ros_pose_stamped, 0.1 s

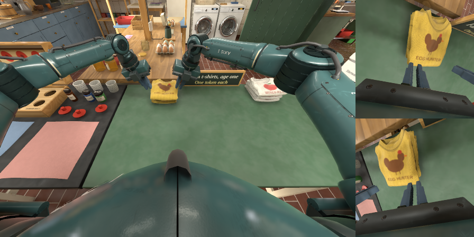R 607 -7 118, 17 31 -93, 4 -95 -31, 10. L 604 146 117, 16 -31 -94, -5 -95 31, 10. Base. Head 0 50. Camera 106 0 463, 64 0 -77, 0 -100 0
right_pose: {position: {x: 0.6068, y: -0.0066, z: 0.1185}, orientation: {x: -0.983, y: -0.007, z: -0.086, w: 0.159}}
right_gripper: {position: 0.0100}
left_pose: {position: {x: 0.6043, y: 0.1463, z: 0.1173}, orientation: {x: 0.984, y: -0.011, z: 0.083, w: 0.157}}
left_gripper: {position: 0.0100}
base: {forward: 0.0000, left: 0.0000, turn_left: 0.000}
head: {pan: -0.001, tilt: 0.872}

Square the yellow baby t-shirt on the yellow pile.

right_pose: {position: {x: 0.6091, y: -0.0061, z: 0.1184}, orientation: {x: -0.983, y: -0.010, z: -0.092, w: 0.159}}
left_pose: {position: {x: 0.6078, y: 0.1457, z: 0.1173}, orientation: {x: 0.984, y: -0.011, z: 0.086, w: 0.157}}
